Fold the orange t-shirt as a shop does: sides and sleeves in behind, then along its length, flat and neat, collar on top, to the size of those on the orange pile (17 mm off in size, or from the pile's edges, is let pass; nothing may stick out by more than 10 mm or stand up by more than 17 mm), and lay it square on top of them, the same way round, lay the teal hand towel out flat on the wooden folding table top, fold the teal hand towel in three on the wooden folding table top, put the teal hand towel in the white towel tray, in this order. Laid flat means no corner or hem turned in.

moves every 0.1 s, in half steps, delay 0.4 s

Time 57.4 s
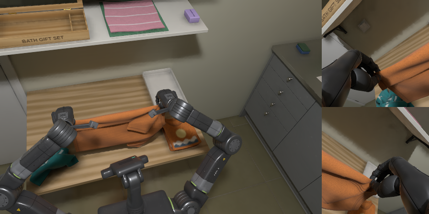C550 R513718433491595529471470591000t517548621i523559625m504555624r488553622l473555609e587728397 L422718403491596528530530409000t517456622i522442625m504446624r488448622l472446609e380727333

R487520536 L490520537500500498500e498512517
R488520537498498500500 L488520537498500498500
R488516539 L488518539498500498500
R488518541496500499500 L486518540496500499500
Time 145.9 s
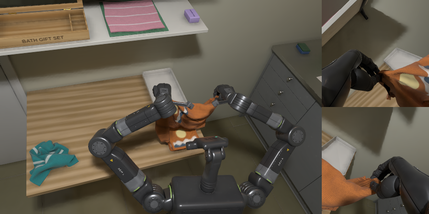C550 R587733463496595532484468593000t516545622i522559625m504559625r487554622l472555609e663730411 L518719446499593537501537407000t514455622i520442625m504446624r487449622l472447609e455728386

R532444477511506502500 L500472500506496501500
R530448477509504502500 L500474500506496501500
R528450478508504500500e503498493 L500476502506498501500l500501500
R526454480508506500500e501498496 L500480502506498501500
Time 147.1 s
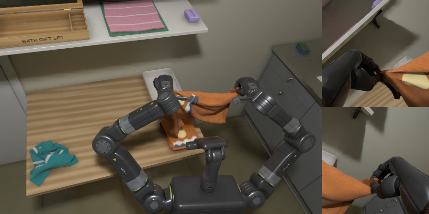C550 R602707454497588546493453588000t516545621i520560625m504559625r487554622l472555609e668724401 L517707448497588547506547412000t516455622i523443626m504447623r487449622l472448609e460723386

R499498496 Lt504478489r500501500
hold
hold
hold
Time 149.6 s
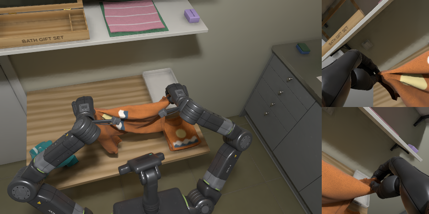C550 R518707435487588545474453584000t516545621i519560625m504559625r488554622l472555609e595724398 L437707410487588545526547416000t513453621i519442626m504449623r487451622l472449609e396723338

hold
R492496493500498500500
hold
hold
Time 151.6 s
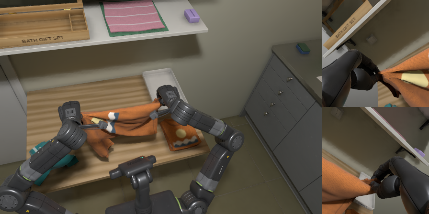C550 R512708432486589543472454585000t516545621i519560625m504559625r488554622l472555609e588724397 L429707405486589543528546415000t513453621i519442626m504449623r487451622l472449609e389724331

R503498495 L495498495
L497498497500500498500
hold
hold
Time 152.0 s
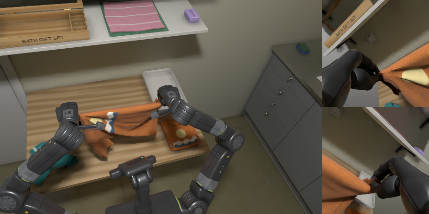C550 R513708432486590542472456585000t516545621i519560625m504559625r488554622l472555609e588724397 L427708404486589542528545415000t513453621i519442626m504449623r487451622l472449609e388725330

hold
hold
hold
hold
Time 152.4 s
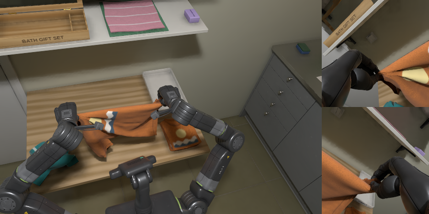C550 R513708432487590542472456585000t516545621i519560625m504559625r488554622l472555609e588724397 L426708404487590542528544415000t513453621i519442626m504449623r487451622l472449609e387725330

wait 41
R502500500 L500500498
R499504506498500500500 L498506502
R499510513 L498512509498500500500
R496514517 L495516513
R494516520498500498500 L493518516
R494518522 L493520516498500498500
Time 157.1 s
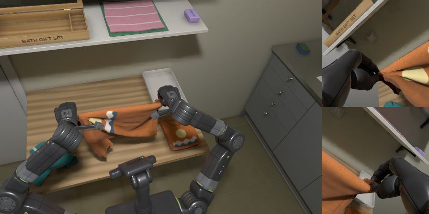C550 R513708432487590542472456585000t516545621i519560625m504559625r488554622l472555609e589724397 L426708404487590542528544415000t513453621i519442626m504449623r487451622l472449609e387725330

R493518522 L494520518
R493520524498502500500 L494522520498500500500
R493522526 L494524522498500500500
R492522528498500498500 L493526524
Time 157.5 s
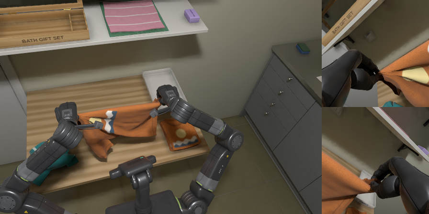C550 R512711436487591540472458586000t516545621i519560625m504559625r488554622l472555609e588726399 L425712407487590541528543414000t513453621i519442626m504449623r487451622l472449609e386727331

R492524530498500498500 L491526524496500499500
R491524533496500499500 L491526526e495510507
R491524533 L491526526498500498500
R491524533498500498500 L492528528498500498500
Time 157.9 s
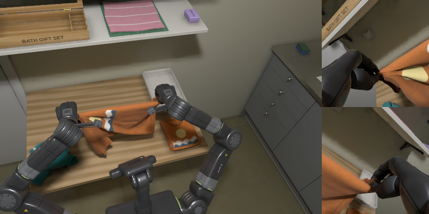C550 R511716441487591539472459587000t516545621i519560625m504559625r488554622l472555609e588728401 L423716411487591539528541413000t513453621i519442626m504449623r487451622l472449609e385729333

R489524535498500498500 L490528529496500499500
R488526539496500499500 L490528531
R488526539496500499500 L491528533496500499500
R488526539496500499500 L489526535
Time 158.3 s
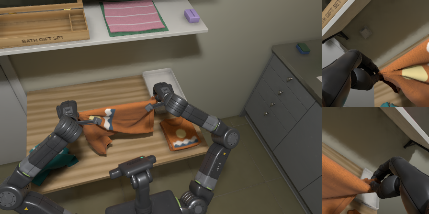C550 R509721447488592537472461588000t516545621i519560625m504559625r488554622l472555609e587730404 L422722416488592537528539412000t513453621i519442626m504449623r487451622l472449609e384731335

R488524539 L487526536496500499500
R488524541496500499500 L488526537496500499500
R488524541 L488526539496500499500
R487524544496500499500 L488524539496500499500
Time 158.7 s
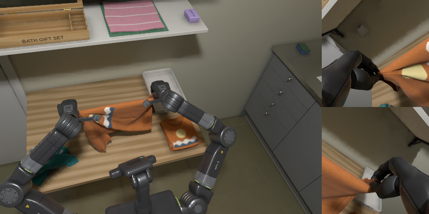C550 R506726455489593534472464589000t516545621i519560625m504559625r488554622l472555609e585733406 L420728423489593534528536411000t513453621i519442626m504449623r487451622l472449609e384734338

R487524544496500499500 L488524539e506508519
R487524544496500499500 L488524537496500499500e508504519
R487524542 L486526538496500499500
R487524542498500498500 L488524537496500499500
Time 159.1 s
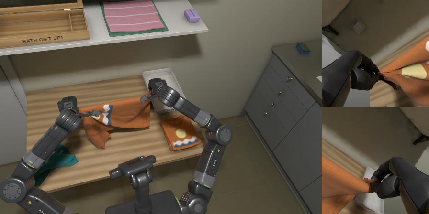C550 R504731462490594532471467590000t516545621i519560625m504559625r488554622l472555609e582735409 L417733430489594532529534410000t513453621i519442626m504449623r487451622l472449609e384737342

R487526542496500499500 L488528537498500498500
R488526541496500499500 L490528537496500499500
R488526537496500499500 L489528535496498499500
R490526537 L491528533496498499500
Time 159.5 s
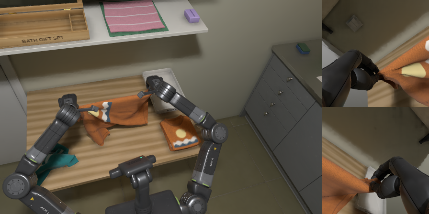C550 R501736471491595529471470591000t516545621i519560625m504559625r488554622l472555609e578737412 L415738437490595529529530409000t513453621i519442626m504449623r487451622l472449609e385738345

R489528535496500499500 L490528531498500498500
R489530535 L490530529498500498500
R489528535496500499500 L490530529496500499500
R491528533 L492528528496500499500
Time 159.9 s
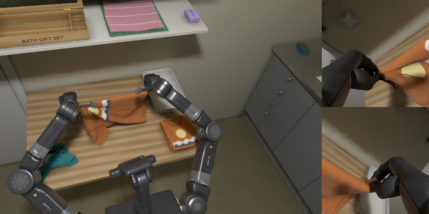C550 R498742480492596525471473592000t516545621i519560625m504559625r488554622l472555609e573740415 L412745446491596525529527408000t513453621i519442626m504449623r487451622l472449609e387741350

R493526532496500499500 L492528528496500499500
R492528530 L493528524498500498500
R490526529496500499500 L493528522498500498500
R491524526 L493526522498500498500e510508516
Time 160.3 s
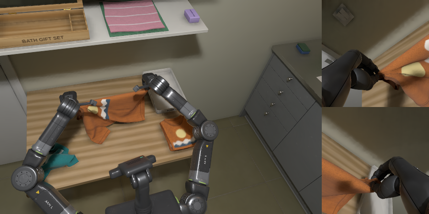C550 R496748487493597522470476593000t516545621i519560625m504559625r488554622l472555609e568742417 L410751452492597523530524408000t513453621i519442626m504449623r487451622l472449609e388743353

R491524524498500498500 L493526522496500499500
R495524524498500498500 L494524520
R494522522 L496524517498500498500
R494522522498500500500 L495522515
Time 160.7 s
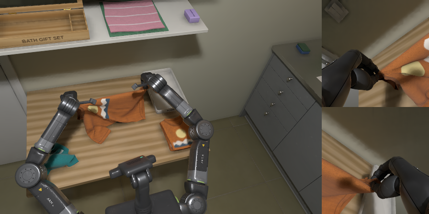C550 R494754494493598520470479593000t516545621i519560625m504559625r488554622l472555609e564744419 L409757457493598520530521407000t513453621i519442626m504449623r487451622l472449609e389746357

R496520517498500500500 L495522513498500500500
R495518515498500498500 L495518513498500500500
R497514513 L496516511
R498508509
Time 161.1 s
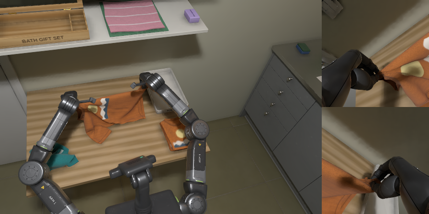C550 R492759499494598518470481593000t516545621i519560625m504559625r488554622l472555609e559746420 L407762461494598518530519406000t513453621i519442626m504449623r487451622l472449609e391747360

hold
L502496498
hold
hold
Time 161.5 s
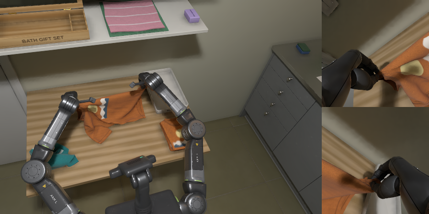C550 R491763502495598516470483594000t516545621i519560625m504559625r488554622l472555609e556748420 L406767464494598517530518406000t513453621i519442626m504449623r487451622l472449609e392749362

hold
hold
L500498498
hold
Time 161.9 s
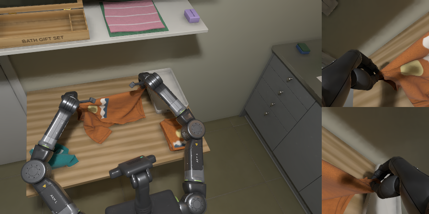C550 R491763502495598517470483594000t516545621i519560625m504559625r488554622l472555609e555748421 L406767464494598517530518406000t513453621i519442626m504449623r487451622l472449609e392750362

hold
hold
L502498498498500500500
hold
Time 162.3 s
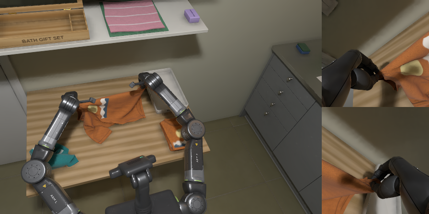C550 R491763502495598517470483594000t516545621i519560625m504559625r488554622l472555609e555748421 L406767464494598517530518406000t513453621i519442626m504449623r487451622l472449609e392750362

L502496498
hold
hold
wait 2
R500508502 L499508504
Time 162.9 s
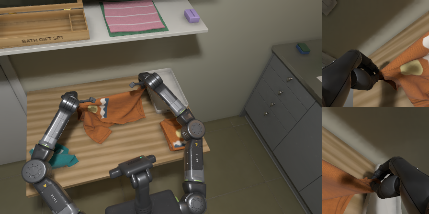C550 R491763502495598517470483594000t516545621i519560625m504559625r488554622l472555609e555748421 L406767464494599516530517406000t513453621i519442626m504449623r487451622l472449609e392750362

R498520509 L497520513
R495532513 L494534520
R496536517 L493538524500500498500
R496540517 L491544526
R494542518 L494544528498500498500
R494544520 L492548528e520516526
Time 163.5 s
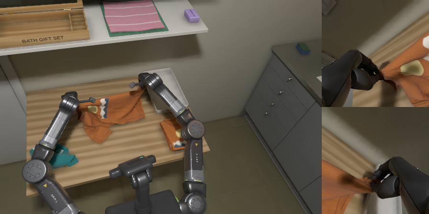C550 R491765503495598517470483594000t516545621i519560625m504559625r488554622l472555609e555749421 L406769465494599516530517406000t513453621i519442626m504449623r487451622l472449609e392751363

R494548522 L490548529e520518526
R494546520 L490548529500498500500
R494546520 L490548529498498500500
R494542518 L492544528
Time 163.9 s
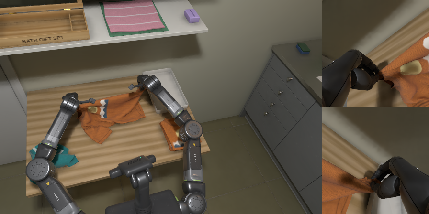C550 R489773507495598517470483594000t516545621i519560625m504559625r488554622l472555609e553753422 L404777471495599515530516406000t513453621i519442626m504449623r487451622l472449609e394755366

R494540518 L493542524
R495532513 L494534522500500500500
R498528509 L495528515
R499514504 L498516509
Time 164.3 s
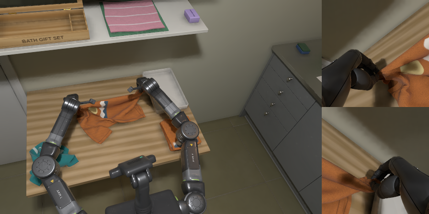C550 R488782511495598517470483594000t516545621i519560625m504559625r488554622l472555609e550757423 L402787477495599513531514406000t513453621i519442626m504449623r487451622l472449609e397759370

L500506500500500500500
hold
hold
hold
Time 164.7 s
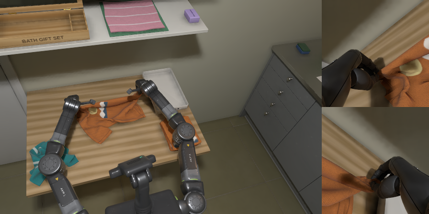C550 R487789515495599516470483594000t516545621i519560625m504559625r488554622l472555609e546761423 L401794481496599513531513406000t513453621i519442626m504449623r487451622l472449609e401762374

hold
Rt502519491i501484494m501492497l500501500 Lt505481491i501519493r500499500l500499500
Rt501507497i501491497m500496498r500503500l500504500 L502496498t504492497i501512496m500499500r500496500l500496500
Rt499492502i501500500m500502500r500508500l500506500 Lt502509502i500501499m500492502r500490500l500492500
R501496496498500502500t498489503i500501500r500507500l500506500 Lt500510502m500494502r500493500l501495500
Rt498483503i500506500m500506500r500508500l500507500 L502496498t501517503i499495499m500491502r500492500l500493500
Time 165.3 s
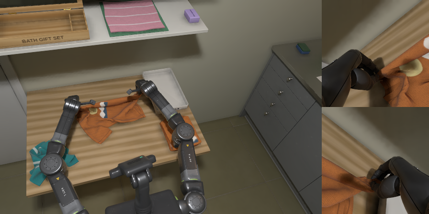C550 R487790515495598517470483594000t516545621i519560625m504559625r488554622l472555609e545761423 L400796482496599512531513406000t513453621i519442626m504449623r487451622l472449609e402763375

Rt499491501i500503500m500502500r500502500l500503500 L502494498t500509502i500498500m500497501r500497500l500496500
R501496496t500492500i500506500m500506500r500506500l500507500 L502494498502500500500t500509500i500494500m500493500r500493500l500493500
Rt500499500i500501500m500501500r500502500l500503500 Lt500501500i500499500m500498500r500498500l500496500
Rt500496500i500505500m500506500r500506500l500506500 L501496496t500505500i500493500m500493500r500493500l500492500
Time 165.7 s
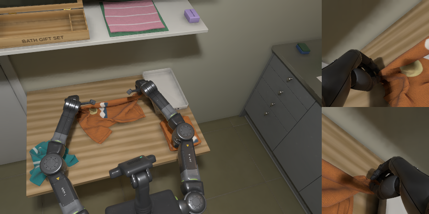C550 R487790515495598517470483594004t516541623i521559625m504560625r488559622l472560609e545761423 L400796482496599512531513406000t515457623i521442626m504445624r487444622l472443609e402763375

R501494496t500499500i500502500m500502500r500502500l500502500 L501494496t500501500i500498500m500498500r500498500l500497500
R503490495t500496500i500505500m500505500r500505500l500505500 L501490496t500506500i500493500m500493500r500493500l500493500
R503486493500500498500t500498500i500502500m500501500r500501500l500502500 L501484496498500500500t500502500i500499500m500499500r500499500l500499500
R504476491498500498500t500496500i500504500m500504500r500504500l500504500 L503476495t500506500i500494500m500494500r500494500l500495500
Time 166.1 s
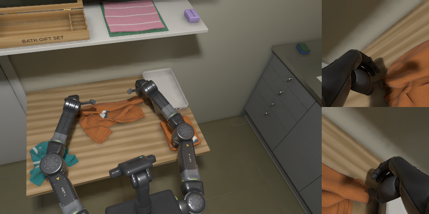C550 R487790515494599516470483594023t515527624i521565625m504565625r487566622l472568609e545761423 L400795482496599513531514406018t515470624i521437625m504437625r487437622l472435609e402763375

R504468489t500498500i500502500m500502500r500502500l500502500 L505468493498500498500t500502500i500499500m500499500r500499500l500499500
R505458485498500500500t500497500i500503500m500503500r500503500l500503500 L504462491498500498500t500505500i500495500m500495500r500495500l500495500
R504458483498500498500 L503460487498500498500t500502500i500499500m500499500r500499500l500498500
R506462482496500499500t500497500i500502500m500502500r500502500l500502500 L505460487498500498500t500503500i500497500m500497500r500497500l500496500
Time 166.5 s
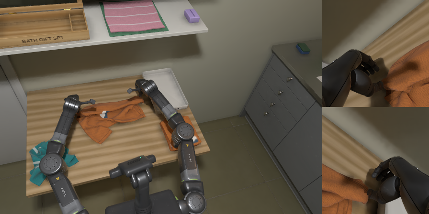C550 R487789515494599516470483594030t515524625i521570625m504570625r487570622l472572609e545761423 L400794482496599513531513406027t515474625i521432625m504432625r487431622l472429609e402762375

R506470480496500499500 L505466485496500499500t500502500
R509476476496500499500 L506470482
R510478471495500497500 L507472478496500499500
R513478464493500497500 L511472473496500499500
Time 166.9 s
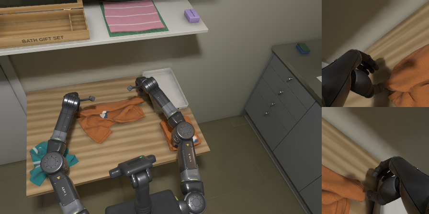C550 R487782513495599514470485594036t515522624i521573625m504573625r487573622l472575609e544757422 L401787481497599511531512406035t515478625i521428625m504428625r487427622l472425610e403759375

R513480458493500497500 L511474467496500499500e489484488
R517482453494500499500 L514474460496500499500e482482481
R519484447494500499500 L515476456496500499500
R520484440493500497500 L518476451494500499500
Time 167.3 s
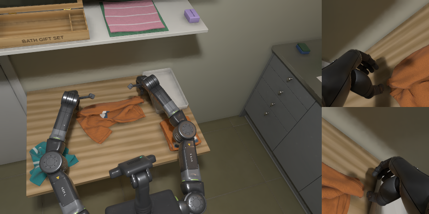C550 R489778509496599511470488595039t514520624i521574625m504574625r487574622l472576609e547754422 L402782478497600509531509405039t515480625i521426625m504426625r487426622l472423610e403756374

R521484436493500497500 L520478449493500497500
R522486434491500498500 L521478444
R524488429 L522480440495500497500
R525492425493500497500 L523480438496500499500
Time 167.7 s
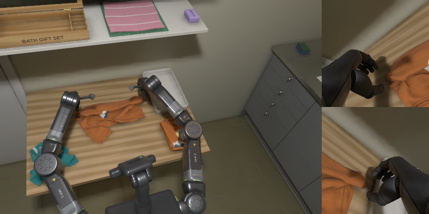C550 R491774501497600507470492595039t514520624i521574625m504574625r487574622l472576609e555753422 L404777471498600506531506405039t515480625i521426625m504426625r487426622l472423610e399753370

R525494425493500497500 L524484440494500499500e480486472
R518496449 L515488458e488490482
hold
hold
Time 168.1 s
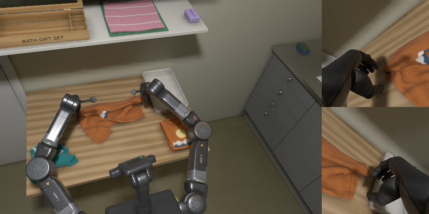C550 R496772489499600503470497595039t514520624i521574625m504574625r487574622l472576609e565751421 L408774461499600503531503405039t515480625i521426625m504426625r487426622l472423610e393751364

hold
hold
hold
hold
